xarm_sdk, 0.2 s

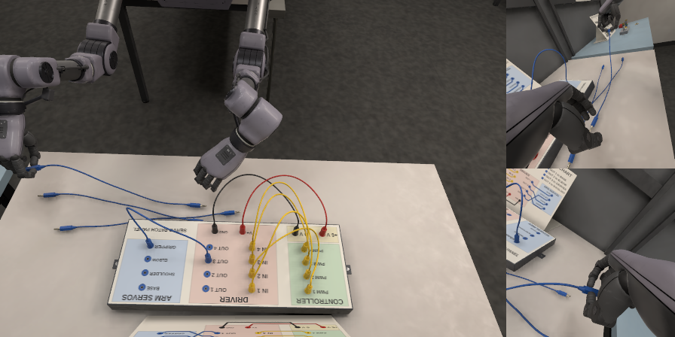R 734 -301 176, 8 8 -99, 100 -1 8, 0, tips 14 35 108, 22 55 110, 5 45 63, -12 42 56, -28 39 51. L 666 98 106, -20 -21 -96, -68 74 -2, 31, tips 15 -24 124, 23 -70 125, 5 -70 125, -13 -71 122, -33 -71 109. Base. Camera 1213 189 839, -61 2 -79, -1 100 4
right.set_servo_cartesian([734.4, -300.8, 175.9, 175.4, -4.5, 89.5])
right.set_gripper_position(0)
right.move_thumb(14.1, 35.0, 107.8)
right.move_index(21.6, 55.3, 109.7)
right.move_middle(5.0, 44.5, 63.0)
right.move_ring(-11.7, 41.9, 56.1)
right.move_little(-27.5, 39.2, 51.3)
left.set_servo_cartesian([666.4, 98.4, 105.9, -178.6, -16.8, -137.7])
left.set_gripper_position(277)
left.move_thumb(14.7, -23.6, 124.1)
left.move_index(22.5, -70.0, 125.3)
left.move_middle(5.0, -69.8, 125.4)
left.move_ring(-12.9, -70.6, 121.9)
left.move_little(-33.0, -70.8, 109.4)
base.move(0.0, 0.0, 0.0)

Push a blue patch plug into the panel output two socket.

right.set_servo_cartesian([718.4, -269.0, 219.1, 171.3, -6.9, 94.9])
right.set_gripper_position(5)
right.move_thumb(18.1, 52.3, 98.5)
right.move_index(20.6, 38.5, 97.7)
right.move_middle(5.0, 44.8, 62.9)
right.move_ring(-11.5, 41.2, 56.5)
right.move_little(-27.3, 39.4, 51.0)
left.set_servo_cartesian([666.4, 97.4, 104.9, -178.6, -16.8, -137.7])
left.move_thumb(14.8, -23.4, 124.1)
left.move_index(22.5, -70.1, 125.3)
left.move_middle(5.0, -69.4, 125.3)
left.move_ring(-13.3, -70.6, 121.8)
left.move_little(-32.9, -70.1, 109.4)
base.move(0.2, 0.0, 0.0)
